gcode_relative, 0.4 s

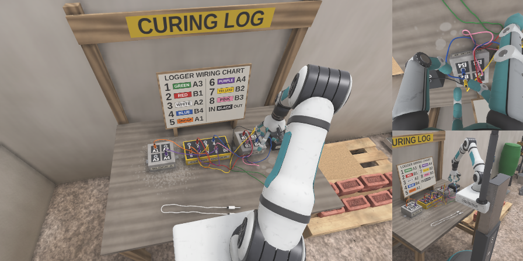R 557 -316 197, 1 0 -100, 91 41 1, 44, tips 0 -31 133, 111 -36 131, 18 24 133, -18 24 133, -113 -37 129. Base. Camera 19 171 976, 63 -11 -76, -18 -98 0

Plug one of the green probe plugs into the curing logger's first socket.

G91 G1 X-99.3 Y-16.4 Z-18.0 A-0.2 B0.4 C26.3 S56.0
M100 (thumb) 0.0 -0.3 1.1
M100 (middle) 0.8 1.5 2.0
M100 (ring) -0.9 1.5 2.0
